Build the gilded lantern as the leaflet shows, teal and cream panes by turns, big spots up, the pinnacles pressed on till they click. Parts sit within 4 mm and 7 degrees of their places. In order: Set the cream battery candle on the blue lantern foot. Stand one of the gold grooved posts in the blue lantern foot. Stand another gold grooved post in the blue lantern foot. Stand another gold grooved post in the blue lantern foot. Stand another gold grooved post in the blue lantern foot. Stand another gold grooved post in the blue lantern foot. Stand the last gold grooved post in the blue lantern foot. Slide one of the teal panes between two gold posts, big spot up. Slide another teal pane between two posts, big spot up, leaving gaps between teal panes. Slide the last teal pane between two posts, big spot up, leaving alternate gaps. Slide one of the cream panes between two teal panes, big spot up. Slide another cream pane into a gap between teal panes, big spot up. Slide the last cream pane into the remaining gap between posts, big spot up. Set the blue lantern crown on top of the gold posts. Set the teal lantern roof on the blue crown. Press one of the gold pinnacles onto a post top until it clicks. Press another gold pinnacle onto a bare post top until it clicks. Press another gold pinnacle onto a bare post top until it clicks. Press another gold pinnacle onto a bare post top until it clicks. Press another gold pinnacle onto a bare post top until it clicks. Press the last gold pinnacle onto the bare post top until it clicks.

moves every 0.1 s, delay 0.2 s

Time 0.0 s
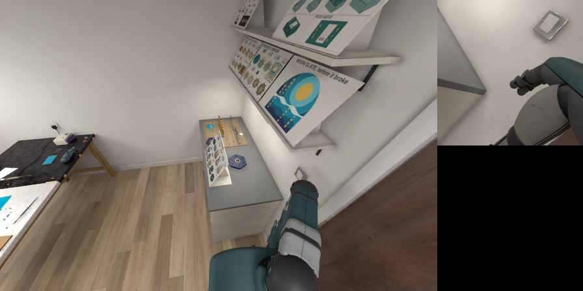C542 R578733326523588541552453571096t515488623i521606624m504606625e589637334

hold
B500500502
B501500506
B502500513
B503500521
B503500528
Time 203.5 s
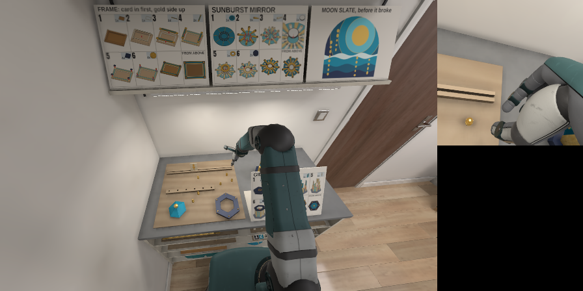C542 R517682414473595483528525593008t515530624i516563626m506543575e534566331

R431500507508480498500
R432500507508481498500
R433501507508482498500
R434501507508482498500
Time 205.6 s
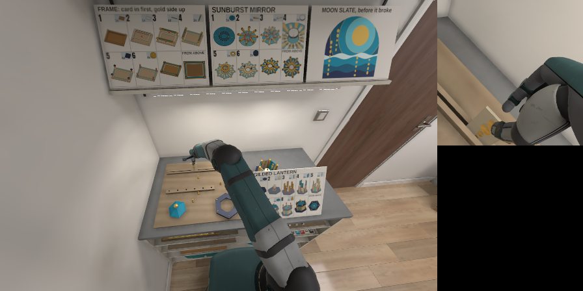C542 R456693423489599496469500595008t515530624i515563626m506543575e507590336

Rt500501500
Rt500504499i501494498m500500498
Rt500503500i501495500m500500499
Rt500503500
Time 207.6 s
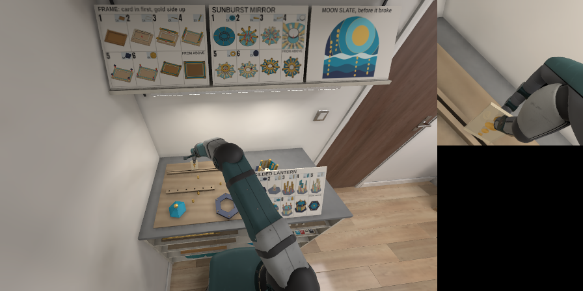C542 R461686423487599494475502597000t515538624i517553625m506544567e510582334

R561489494490522505500
R565490494489523505500
R567491494489524505500
R569491494489526505500
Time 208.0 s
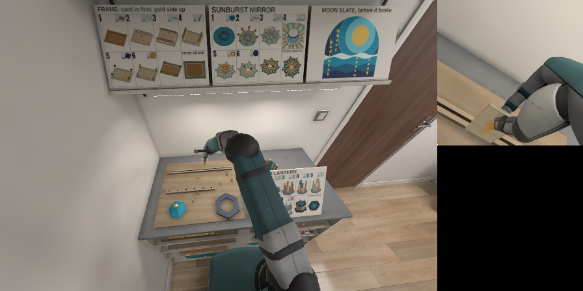C542 R484681420477596487504515599000t515538624i517553625m506544567e521572332

R569491493490526505500
R569491493490526505500
R569491493490527505500
R569492493490527505500
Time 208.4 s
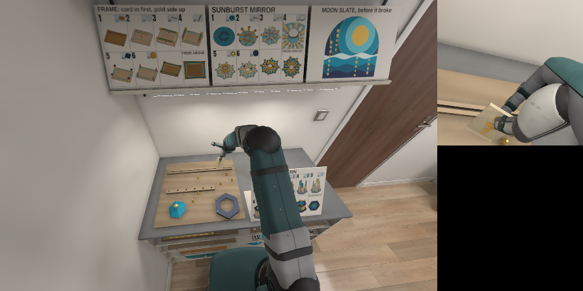C542 R511677417464592484538530588000t515538624i517553625m506544567e533565330

R570491492491528505500
R569491492492528505500t502504499m500500499
R569491492492528505500
R569492491491528505500
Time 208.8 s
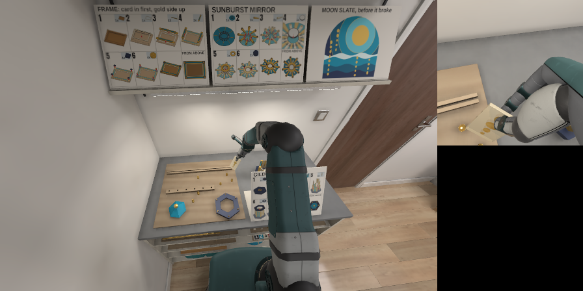C542 R542672413450586492568545557000t515538624i517553625m506544566e545561328

R569492491492529505500
R568492492492529504500
R568493491492528504500
R568496491493528504500
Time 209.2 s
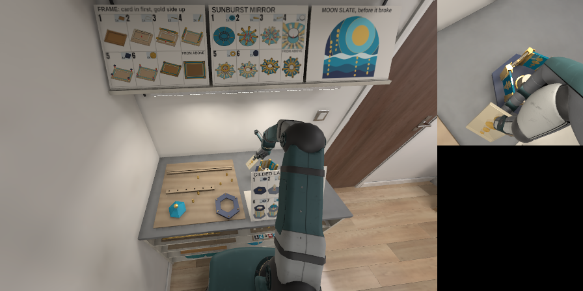C542 R566669410444583503581554524000t515538624i517553625m506544566e557561326

R568500491493529504500
R565502491493528504500
R558505492493524504500
R548505493494520503500
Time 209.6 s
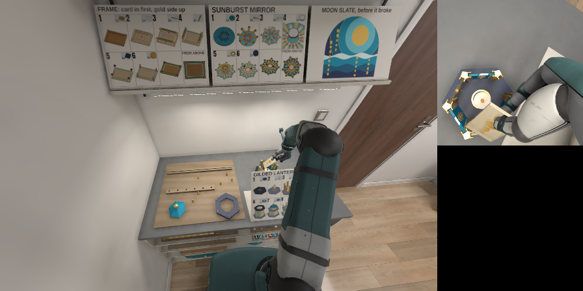C542 R594668407443580518579559485000t515538624i517553625m506544566e570566327

R534504495496515502500
R520503498498509501500
R509502499
R502500500500501500500
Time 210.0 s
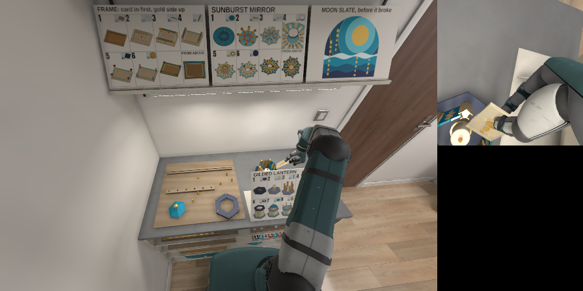C542 R610670405445580525571560464000t515538624i517553625m506544566e578573328

R500499500
hold
R500500500
R500502500499501500500
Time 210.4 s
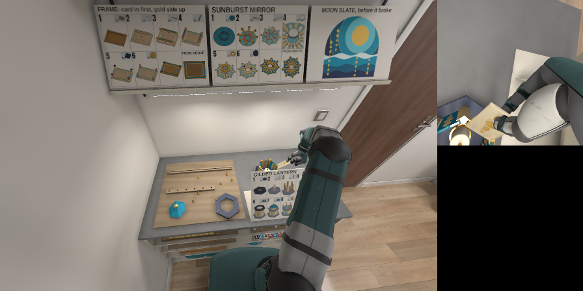C542 R611670405446580526571560463000t515538624i517553625m506544566e578573328

R500504499498502501500
R499505499498502501500
R499505499498502501500
R500504499
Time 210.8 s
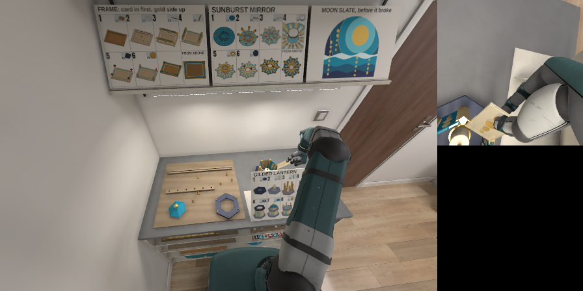C542 R610672404445580525569560460000t515538624i517553625m506544566e579574328

R500504500
R500505500
R500506500
R501504502
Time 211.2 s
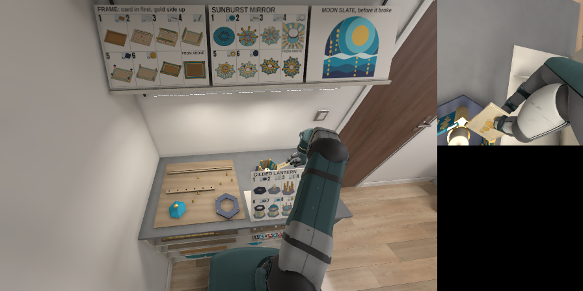C542 R610673404445580525569560459000t515538624i517553625m506544566e579576329

R502502504
R500502500504500498500
R497502495508500495500
R496501493507500496500t502505499
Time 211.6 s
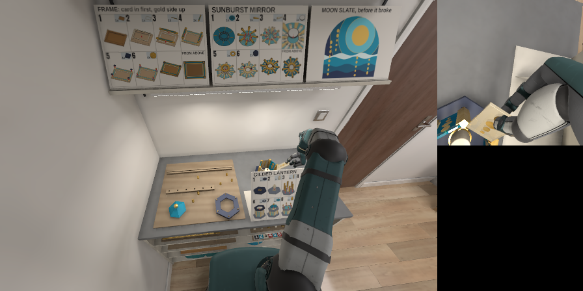C542 R611675405446580527569560460000t515538624i517553625m506544566e579576329

R496502496
R495502501
R491499504
R486495505
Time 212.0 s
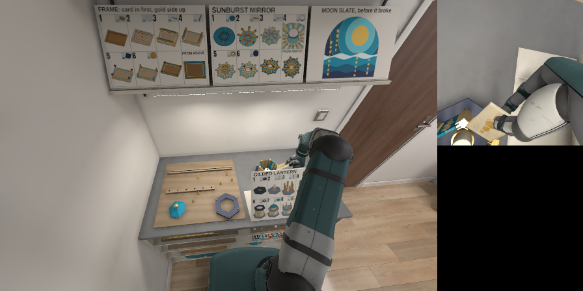C542 R609676404449580532571560464000t516538624i517553625m506544566e577571327

R484494506
R484496507500500500500
R485498506
R486499505
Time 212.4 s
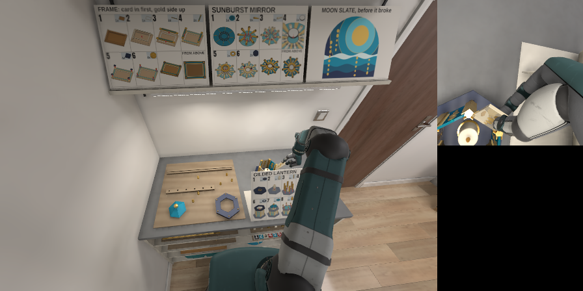C542 R603674406449580532571560464000t516537625i517553625m506544566e574570328

R488501505
R488503505
R488504504
hold
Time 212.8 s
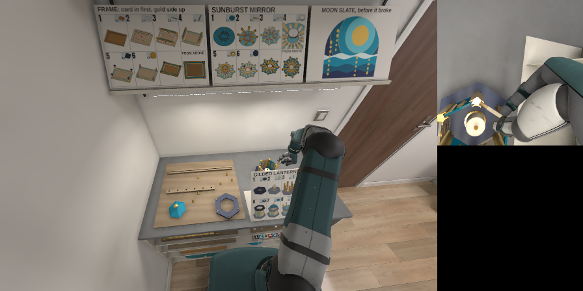C542 R597674408448580532571560464000t516535625i517554625m506544566e572570329

R497501501
hold
hold
R499506500
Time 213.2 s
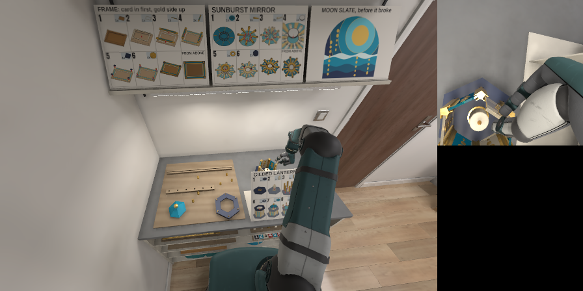C542 R596674409448580532571560464001t516534625i517555626m506544566e571570329

R500513500
R501520499
R502523499
R503526498
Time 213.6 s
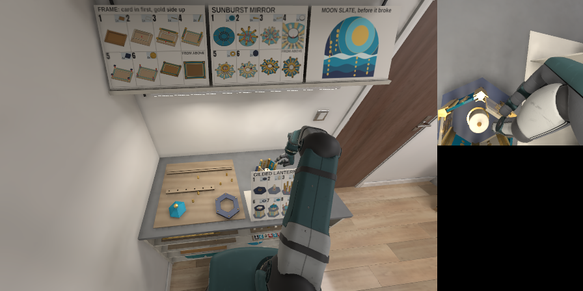C542 R597679408448580532571560464001t516534625i517555626m506544566e572572330

R504526498
R504524498
R504519499
R503513499
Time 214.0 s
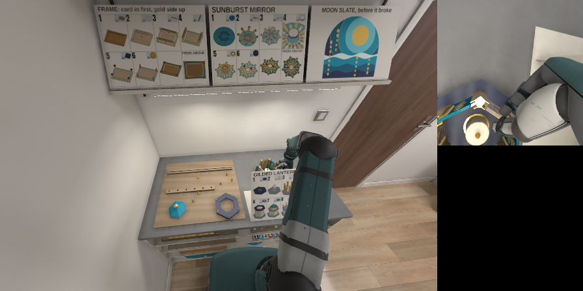C542 R598690407448580531571560464000t516534625i517555625m506544566e574578333

R502508499
hold
R500501500t500508497i500495499
hold
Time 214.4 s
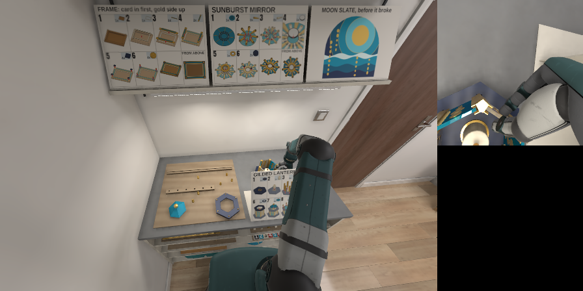C542 R599693407448580532571560464000t516535625i517554625m506544566e575580334

hold
Rt501506499i501497499
Rt500502500i500499500
Rt500499500i500502500
Rt500497500i499504500
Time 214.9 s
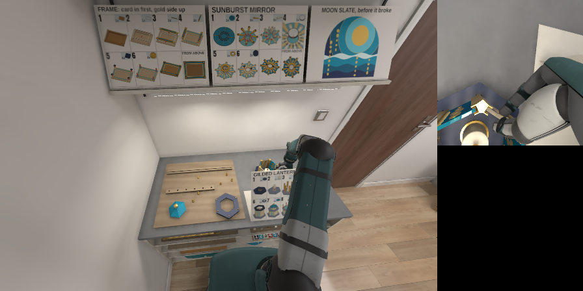C542 R599693407448580532571560464000t515534625i516554626m506544566e575580334

Rt500496500i499506500
Rt501493499i499512499m500500502
Rt500496499i499509499m500501504
Rt500499500i499505500m500499507
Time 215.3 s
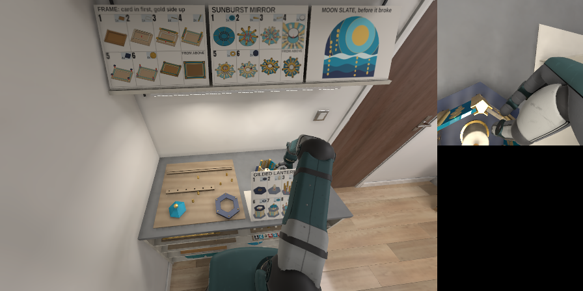C542 R599694407448580532571560464008t515529625i516560626m506544566e575580334

Rt500501500
hold
Ri500499500m500500502
hold
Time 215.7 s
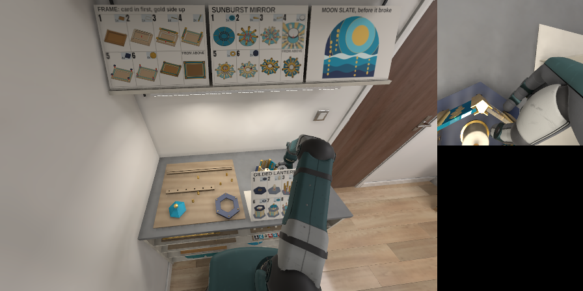C542 R599694407448580532571560464011t515528625i515565626m507543573e575580334

hold
R500497500
R500493500
R500487500
R500482500
R500480500
